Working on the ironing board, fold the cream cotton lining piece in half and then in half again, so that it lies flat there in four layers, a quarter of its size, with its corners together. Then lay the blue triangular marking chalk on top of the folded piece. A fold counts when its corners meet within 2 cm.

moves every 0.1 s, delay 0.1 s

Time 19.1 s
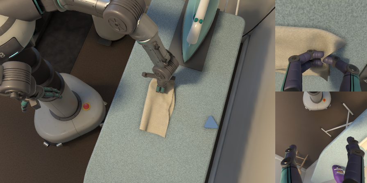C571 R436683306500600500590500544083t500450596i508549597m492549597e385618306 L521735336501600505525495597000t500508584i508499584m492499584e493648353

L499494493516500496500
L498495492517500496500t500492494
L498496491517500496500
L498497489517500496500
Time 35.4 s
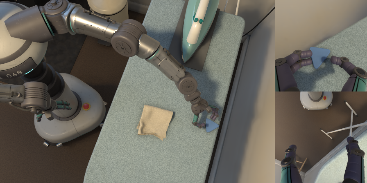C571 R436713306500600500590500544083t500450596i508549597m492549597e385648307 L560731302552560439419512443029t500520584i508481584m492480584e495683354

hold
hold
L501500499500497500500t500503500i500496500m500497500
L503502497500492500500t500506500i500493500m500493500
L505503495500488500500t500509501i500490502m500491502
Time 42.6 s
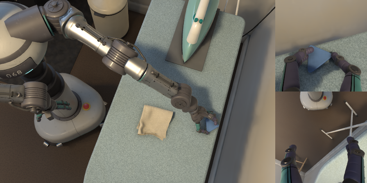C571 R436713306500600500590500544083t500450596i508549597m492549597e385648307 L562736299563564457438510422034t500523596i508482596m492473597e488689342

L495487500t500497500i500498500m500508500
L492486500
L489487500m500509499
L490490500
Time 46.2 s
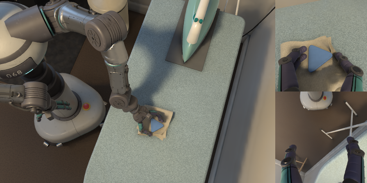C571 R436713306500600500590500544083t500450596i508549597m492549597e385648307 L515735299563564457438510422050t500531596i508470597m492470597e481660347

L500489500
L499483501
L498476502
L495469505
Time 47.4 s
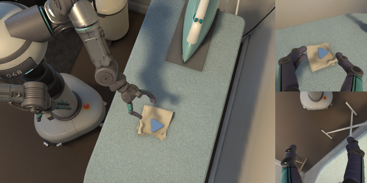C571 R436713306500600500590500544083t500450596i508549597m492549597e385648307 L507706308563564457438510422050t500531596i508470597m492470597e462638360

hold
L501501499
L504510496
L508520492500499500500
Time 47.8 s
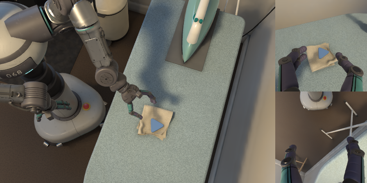C571 R435713306500600500590500544083t500450596i508549597m492549597e385648307 L507707307564564457438510422050t500531596i508470597m492470597e462638360

L512530488
L515536485500499500500
L513537487
L509534490500499499500
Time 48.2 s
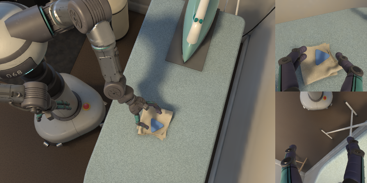C571 R436713306500600500590500544083t500450596i508549597m492549597e385648307 L513720301564565458439510421050t500531596i508470597m492470597e472647353

L505528495
L502522499
L500516500
L500512500
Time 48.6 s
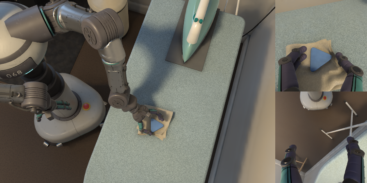C571 R436713306500600500590500544083t500450596i508549597m492549597e385648307 L515732300565564459440510421050t500531596i508470597m492470597e479657347

L500506500
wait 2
Lt500496500i500503500m500503500
Lt500495500i500505500m500505500
hold
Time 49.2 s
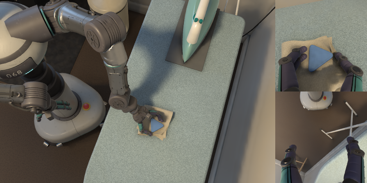C571 R436713306500600500590500544083t500450596i508549597m492549597e385648307 L515735300565564459440510421047t500529596i508471597m492471597e480660346

Lt500497500i500505500m500505500
Li500501500m500502500
Lt500495499i500503499m500504499
Lt500490498i500507499m500508499
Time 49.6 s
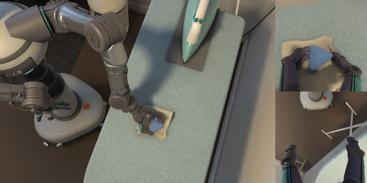C571 R436713306500600500590500544083t500450596i508549597m492549597e385648307 L515735300565564459440510421041t500527597i508476597m492474597e480660346

Lt500490498
L500498500t500490498i500505499m500509499
L500495500i500504499
L500492501m500511499
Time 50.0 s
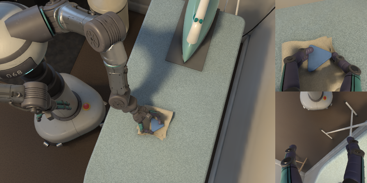C571 R436713306500600500590500544083t500450596i508549597m492549597e385648307 L515734299565564459440510421034t500523596i508482596m492474597e480660346

L500490502
L500492503
L500496502t500493499i500499501m500510499
hold
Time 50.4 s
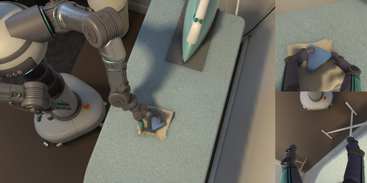C571 R436713306500600500590500544083t500450596i508549597m492549597e385648307 L515731300565564459440510421033t500523596i508484595m492473597e479657348

Lt500494499m500509499
Lt500495499i500499500
L500499500500495502500t500496499i500498500m500508499
L500499499501485504500
L500499498502478505500t500494499i500499500
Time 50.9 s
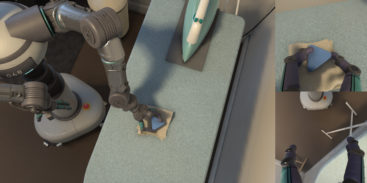C571 R436713306500600500590500544083t500450596i508549597m492549597e385648307 L515731300566566463445509417035t500524596i508482596m492473597e478657347

L500499497502475504500t500491499i500502500m500510499
L501500497501473502500t500491498
L500501498500472500500i500503499m500511498
L500501498501472499500t500493499i500501500m500510499
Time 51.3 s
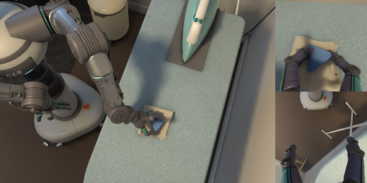C571 R436713306500600500590500544083t500450596i508549597m492549597e385648307 L516730299572569492480509402034t500523596i508483596m492473597e469658337

L500501498501473497500t500495499i500499500m500509499
L501503498500474496500t500496500i500498501m500508499
L502506497500476496500t500497499i500497500
L502508497501482497500t500496499
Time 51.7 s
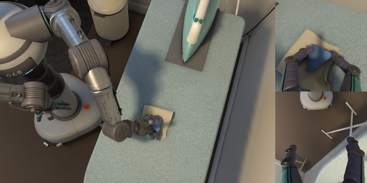C571 R436713306500600500590500544083t500450596i508549597m492549597e385648307 L516732299572566522521510403034t500523596i508483596m492473597e469668331

L501508498500491499500
L500506499t500492499i500502500m500509499
Lt500491499i500503500m500511499
L501500498500500499500t500491498
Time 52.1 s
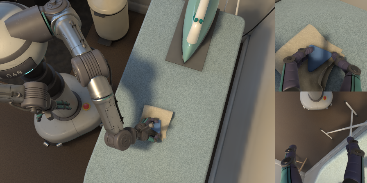C571 R436713306500600500590500544083t500450596i508549597m492549597e385648307 L516735298570565531533510406035t500523596i508482596m492473597e469676328

L502500497
L503500496500500500500t500493499m500510499
L503499496t500496499i500498500m500509499
Lm500508499
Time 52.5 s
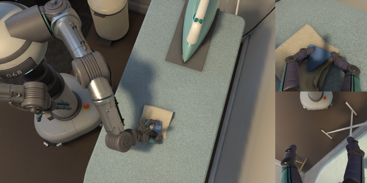C571 R436713306500600500590500544083t500450596i508549597m492549597e385648307 L517735297570564531533510406033t500523596i508484596m492473597e469678327

L501500499t500497499i500497500
Lt500495499i500499500m500509499
Lt500492499i500502500m500510499
Lt500490498i500503499m500511498
Lt500492499i500502500m500510499
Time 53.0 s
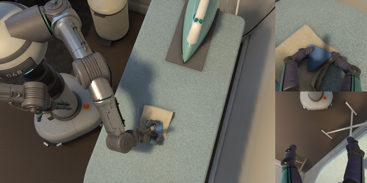C571 R436713306500600500590500544083t500450596i508549597m492549597e385648307 L518735296570564531533510406034t500523596i508482596m492473597e469679327

Lt500499500i500495501m500504500
Lt500507500i500487501m500498500
Lt500509500i500486501m500496500
Lt500509500i500490500m500495500
Lt500504500m500497500
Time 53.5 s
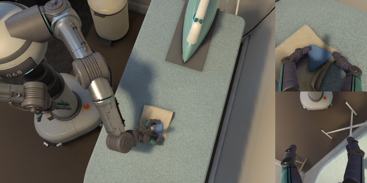C571 R436713306500600500590500544083t500450596i508549597m492549597e385648307 L518735296570564531533509406044t500528596i508474597m492472597e469679327

hold
hold
L500496500
L499491500
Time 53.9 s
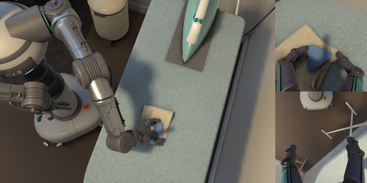C571 R436713306500600500590500544083t500450596i508549597m492549597e385648307 L518735296570564531533509406052t500532596i508469597m492469597e469679327

L499484501
L499477502500501500500
L496471505500505501500
L490465511500510501500
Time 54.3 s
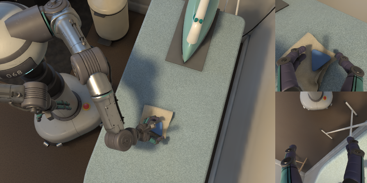C571 R436713306500600500590500544083t500450596i508549597m492549597e385648307 L517726297571564530531510406052t500532596i508469597m492469597e469674328

L485464515500514501500
L483466518500516500500
L484472517500516500500
L487477515500514499500
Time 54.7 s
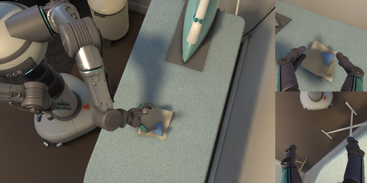C571 R436713306500600500590500544083t500450596i508549597m492549597e385648307 L511711303575565514510509401052t500532596i508469597m492469597e466654339

L491485510500509499500
L496493504
L499498501
hold
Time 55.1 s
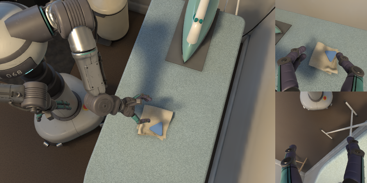C571 R436713306500600500590500544083t500450596i508549597m492549597e385648307 L508706306577564505499509400052t500532596i508469597m492469597e463645347

hold
hold
hold
hold
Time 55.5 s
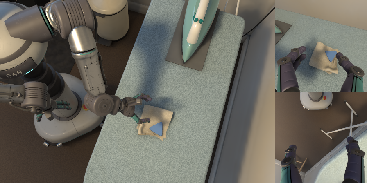C571 R436713306500600500590500544083t500450596i508549597m492549597e385648307 L508706306576564505499509400052t500532596i508469597m492469597e463645347

hold
hold
hold
hold
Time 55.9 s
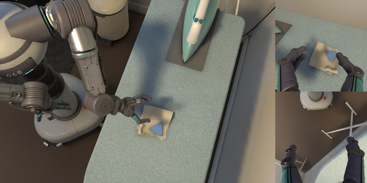C571 R436713306500600500590500544083t500450596i508549597m492549597e385648307 L508706306576564505499509400052t500532596i508469597m492469597e463645347

done
